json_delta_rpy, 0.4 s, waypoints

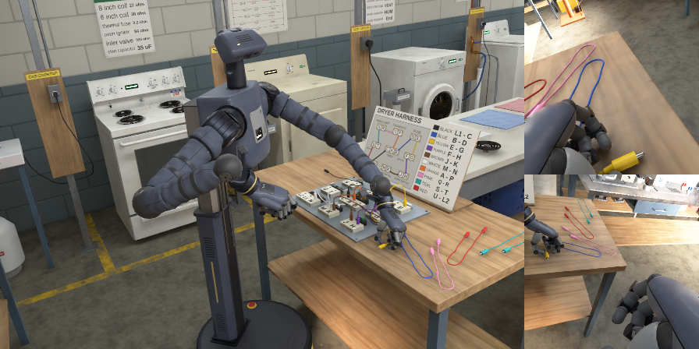R 320 -433 271, -5 34 -94, 98 17 1, 14, tips 17 27 106, 17 67 108, 7 44 74, -10 41 66, -22 39 60. L 585 -99 -8, -21 -27 -94, -79 62 0, 13, tips 17 -27 106, 18 -67 108, 6 -44 74, -10 -40 66, -21 -39 60. Base. Camera 698 -1505 865, -33 86 -38, 94 33 -8

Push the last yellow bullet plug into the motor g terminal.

{"right": {"position": {"x": 0.2, "y": 0.8, "z": 0.2}, "thumb": {"thumb_x": 0.0, "thumb_y": -0.1, "thumb_z": 0.0}, "index": {"index_x": -0.1, "index_y": -0.1, "index_z": 0.0}, "middle": {"middle_x": 0.0, "middle_y": -0.1, "middle_z": -0.6}, "ring": {"ring_x": 0.0, "ring_y": 0.0, "ring_z": -0.8}, "little": {"little_x": 0.2, "little_y": 0.0, "little_z": 0.0}}, "left": {"position": {"x": -1.6, "y": -1.4, "z": -5.4}, "rotation": {"roll": 0.6, "pitch": -0.6, "yaw": -0.1}, "grip": 0.10, "thumb": {"thumb_x": 0.2, "thumb_y": -4.2, "thumb_z": 0.6}, "index": {"index_x": 0.0, "index_y": 4.1, "index_z": -0.2}, "middle": {"middle_x": 0.0, "middle_y": -0.1, "middle_z": -0.3}, "ring": {"ring_x": -0.1, "ring_y": -0.1, "ring_z": -0.9}, "little": {"little_x": 0.7, "little_y": 0.0, "little_z": -0.5}}}
